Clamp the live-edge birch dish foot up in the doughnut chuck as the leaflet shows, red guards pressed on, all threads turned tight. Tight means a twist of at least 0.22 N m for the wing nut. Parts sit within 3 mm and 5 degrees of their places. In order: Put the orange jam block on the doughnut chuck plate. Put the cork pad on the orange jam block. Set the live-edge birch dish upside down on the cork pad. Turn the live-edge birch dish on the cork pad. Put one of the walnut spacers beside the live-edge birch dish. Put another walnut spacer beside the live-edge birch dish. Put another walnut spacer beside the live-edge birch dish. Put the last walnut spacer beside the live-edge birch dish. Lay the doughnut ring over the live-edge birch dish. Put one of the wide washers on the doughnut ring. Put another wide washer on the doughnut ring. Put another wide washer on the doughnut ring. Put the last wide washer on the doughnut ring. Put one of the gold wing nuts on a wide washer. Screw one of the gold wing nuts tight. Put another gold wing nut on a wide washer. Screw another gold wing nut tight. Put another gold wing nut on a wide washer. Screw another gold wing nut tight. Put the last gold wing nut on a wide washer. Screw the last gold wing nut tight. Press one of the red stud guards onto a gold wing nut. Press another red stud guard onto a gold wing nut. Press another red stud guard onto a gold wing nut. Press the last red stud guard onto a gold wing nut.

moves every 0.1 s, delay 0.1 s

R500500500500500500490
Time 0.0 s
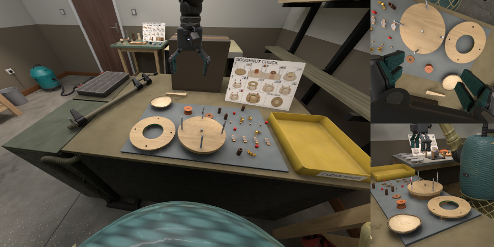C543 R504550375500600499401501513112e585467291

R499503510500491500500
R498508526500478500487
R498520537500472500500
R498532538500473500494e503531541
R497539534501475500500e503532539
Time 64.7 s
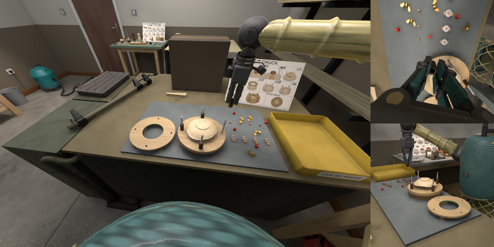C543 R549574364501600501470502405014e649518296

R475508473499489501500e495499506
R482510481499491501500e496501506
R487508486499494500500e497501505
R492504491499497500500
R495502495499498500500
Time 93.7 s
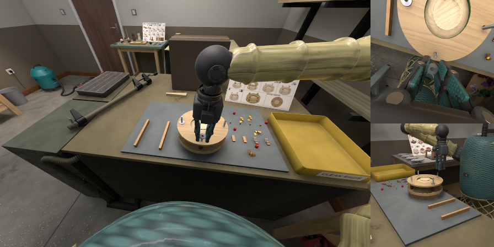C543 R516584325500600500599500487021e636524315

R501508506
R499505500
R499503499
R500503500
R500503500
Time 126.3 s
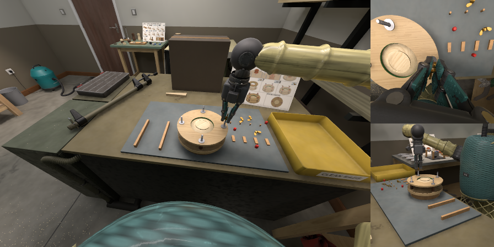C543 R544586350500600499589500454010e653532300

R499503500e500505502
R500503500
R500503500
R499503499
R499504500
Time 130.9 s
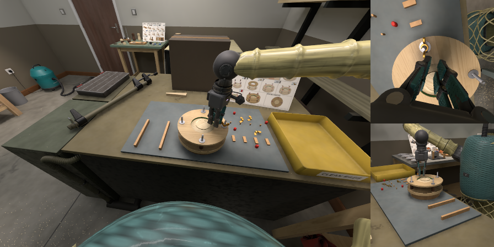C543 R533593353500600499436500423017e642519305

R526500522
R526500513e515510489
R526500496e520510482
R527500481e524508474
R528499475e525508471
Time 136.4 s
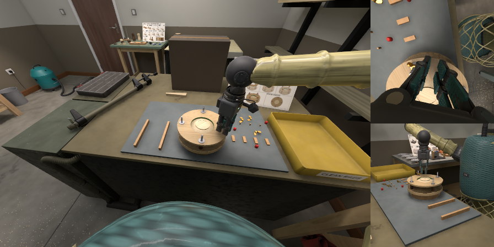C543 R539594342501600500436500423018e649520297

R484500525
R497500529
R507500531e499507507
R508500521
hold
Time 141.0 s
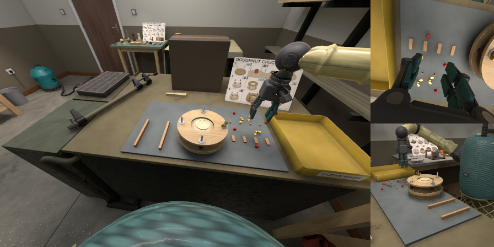C543 R586590357499600500402499520054e668527269

R526547505501463498500e512529495
R516545502501468499503e508523498
R507528500500481499500e505513499
R502509500500493499500
hold
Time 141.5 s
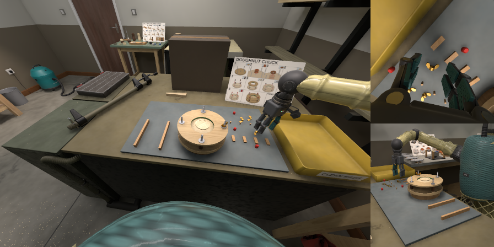C543 R599611359500600500407500462057e673541266

hold
hold
R499500500
hold
hold
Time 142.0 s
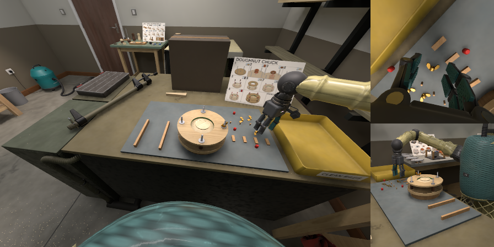C543 R599611360500600500408500461057e674541267

hold
R493507510500502500495
R488514518500504500500
R490519515500503500500
R496519505
R500518499
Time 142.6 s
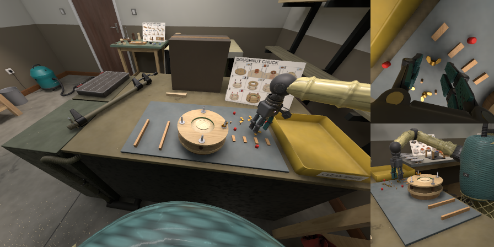C543 R595617365500600499406500465052e671539273

R500515500
R500508501
R500502500
hold
R499500500500501500480
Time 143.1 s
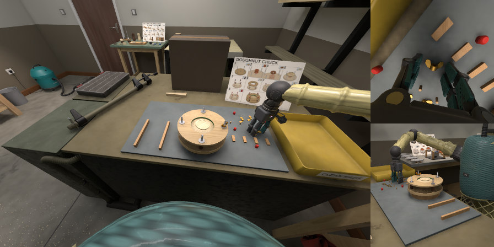C543 R595623365500600500406500465052e671541275

hold
R500500500500500500500
hold
hold
hold
R498484504e499498501
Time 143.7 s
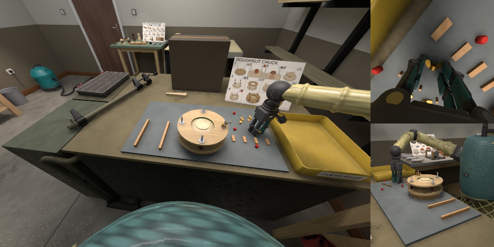C543 R595623365500600500406500465037e671541275

R497472510
R495487518
R494511523
R496519517
R499515506
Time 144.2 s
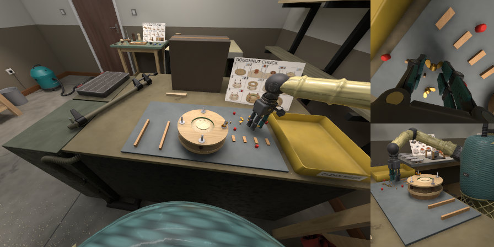C543 R594619372500600499406500465037e668538280

hold
R499502499
R499500500
hold
hold
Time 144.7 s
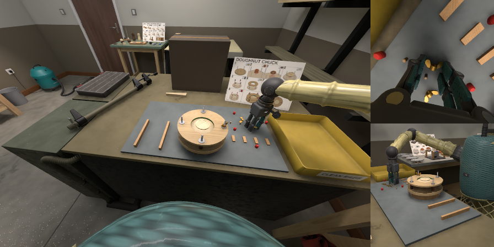C543 R593623373500600500406500465037e667539282

hold
R500500500500500500519
hold
hold
hold
hold
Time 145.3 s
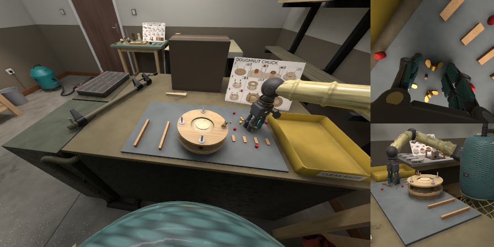C543 R594623373500600500406500465056e667539282

hold
R499486499e501499497
R500474497e502496493
R504472488
R506478482
R504488486
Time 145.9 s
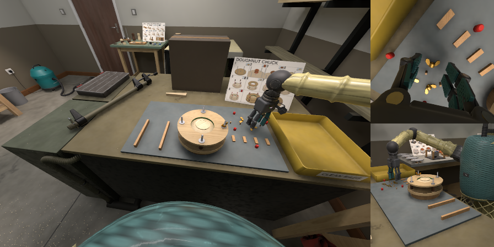C543 R595613370500600500406500465056e668538278

hold
hold
hold
R501510496500500500496
R503520494
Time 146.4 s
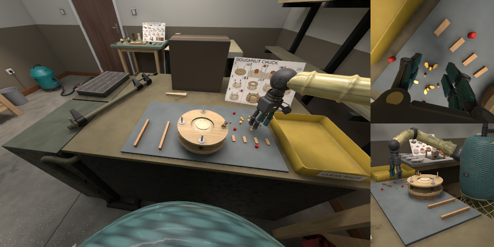C543 R595612368500600500406500465056e670537275

R502521495
R500516498e502508501
R499513499
R500512500
R500507500
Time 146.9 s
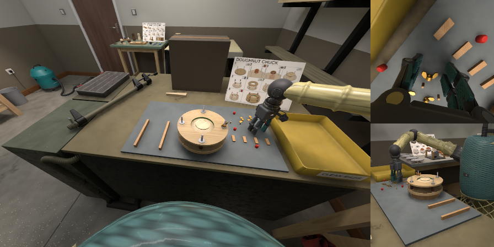C543 R596622366500600500406500465052e671541274

R499502500
hold
R499499500500500500479
hold
hold
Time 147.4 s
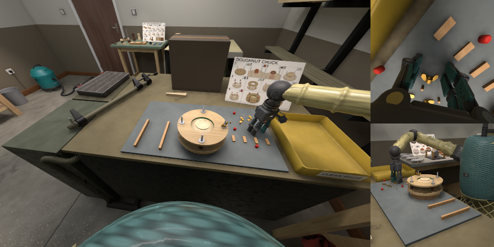C543 R596623366500600500406500465047e671542275

hold
hold
hold
R497479499495503498494
R493458499489507496500e485476516
R483448500483511495500e474468530
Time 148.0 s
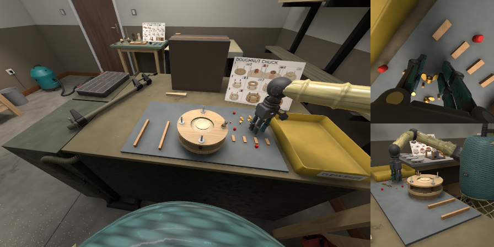C543 R595617366501600495405500468037e669539275

R473451499478514495500e465465541
R464457500475515495500e459467547
R457463500475515497500e457474547
R451469500475514498500e457481545
R448474500476514500500e459488543
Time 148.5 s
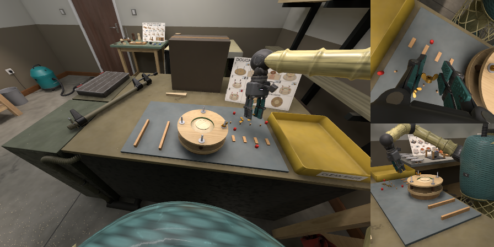C543 R578594365502589455400500494037e652523295

R446480500476515501500e462495540
R444485500475515503500e464501538
R443491500474516505500e468509536
R444497501474516506500e475517532
R453508501475516507500e484526528
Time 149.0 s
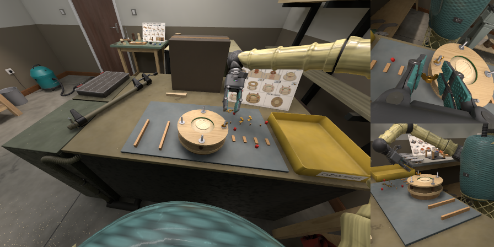C543 R549585365483560422402500522037e632521316

R466518501478515507500
R482519501486510505500
R493514500
R497507499
hold
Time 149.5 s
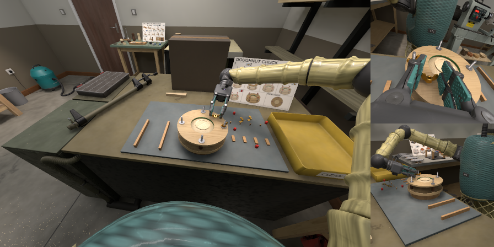C543 R537593366465537414407500538037e627532326

hold
hold
R500500500500500500515
hold
hold
hold
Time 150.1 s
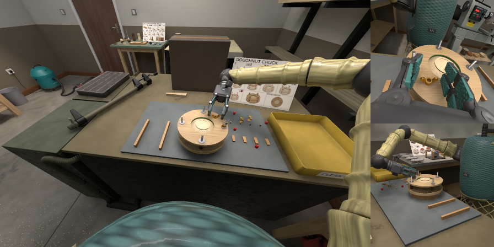C543 R537593366465537414407500538052e627532326

hold
hold
R500489500508495497497
R501479500516488495492
R499479499523481494500e486468493
R499488499527476494497e486470493
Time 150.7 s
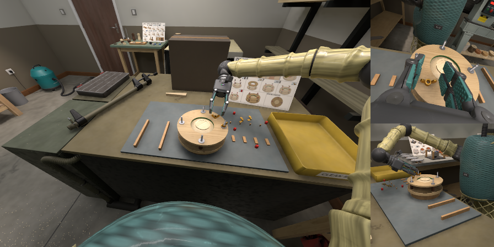C543 R537588366477552418404499527044e625526325

R501493501528472497500e488472492
R501494501526470499497e492477491
R500497500524468502500e497484491
R500501500521466505500
R500503500518466507500e509496490
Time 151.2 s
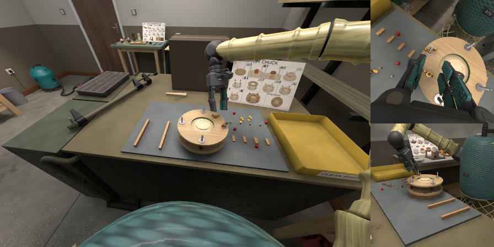C543 R537585366514585450404499471037e620513320

R499503500516465508496
R499504501514465510500e520508490
R499504501512465511500e526514490
R500505501510464513500e528518489
R500506500508464513500e530522488
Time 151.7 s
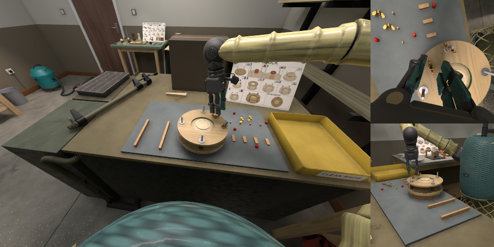C543 R537587366518598486443499418033e629515315

R499505500506464514500e530525488
R499504501505467513500e528526489
R500502501503479508500
hold
hold
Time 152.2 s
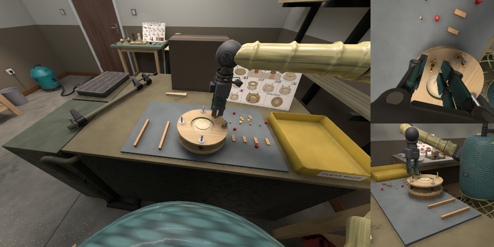C543 R537589367500600500493500400033e642527310

hold
R500508499500501501494
R500515498500502501500
R499517499
R499514500
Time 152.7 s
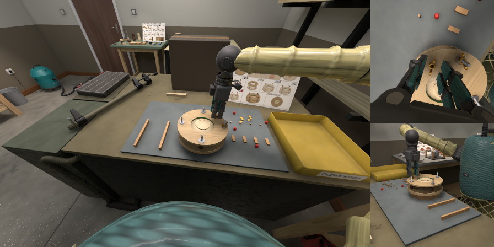C543 R537594366500600500491500400033e643528310

R499508500
R500502499e501504501
R500499499500500500479
hold
hold
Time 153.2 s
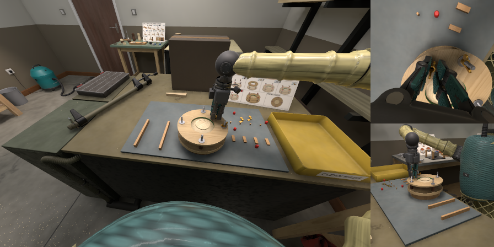C543 R537596366500600500491500400011e643530310

hold
hold
R492483498500489500496
R483468494500476499500e489489505
R470467489500468499500e482489512
R460476486500464500500e475492519
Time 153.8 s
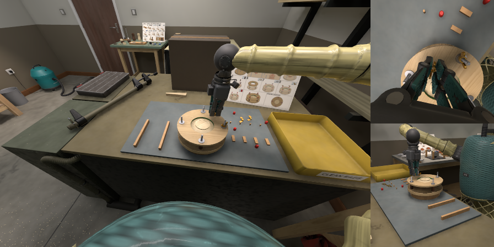C543 R533589365500600500508500400010e641527311

R452483484500463500500e470494524
R449488483500462500500e466497527
R448493482500462500500e464498527
R451497483500463500500e464501526
R462503486500468500500e472506522
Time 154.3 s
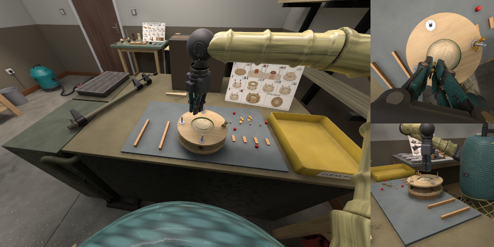C543 R509581356501600500571500429010e624524324

R473506490499475501500e480509517
R483506494499482501500e488508511
R489505496500487500500e491504507
R493502497500492500500e495503504
R495501498500496500500
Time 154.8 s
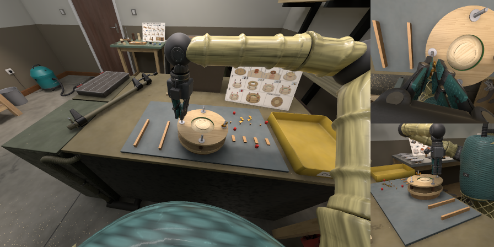C543 R495583351500600500594499466010e613527332

hold
hold
hold
R504502512
R508504522
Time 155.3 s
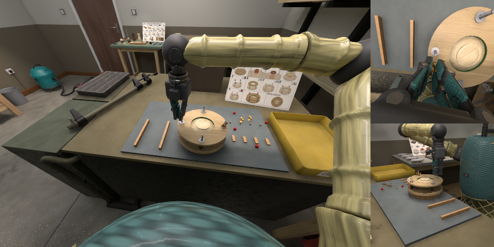C543 R493583351500600500595500470010e612527333

R506506517e505509502
R502507506
R500506500501499500500
R499504499
R500503500
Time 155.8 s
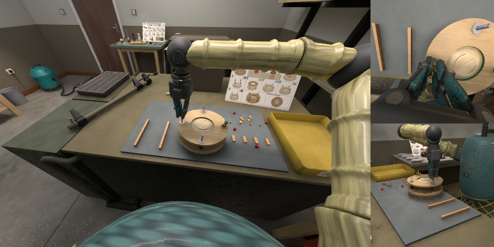C543 R496586357500600500595500470010e614530334

R500503500
R500503500
R500503500
hold
hold
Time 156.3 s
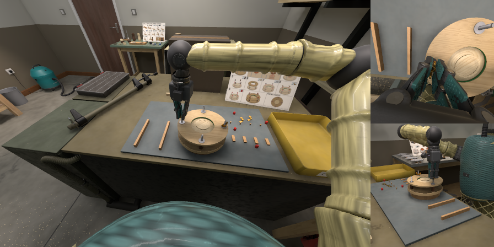C543 R496588357500600500596500471010e614531334

hold
R500508500
R500516500
R499516500e501510504
R499511500
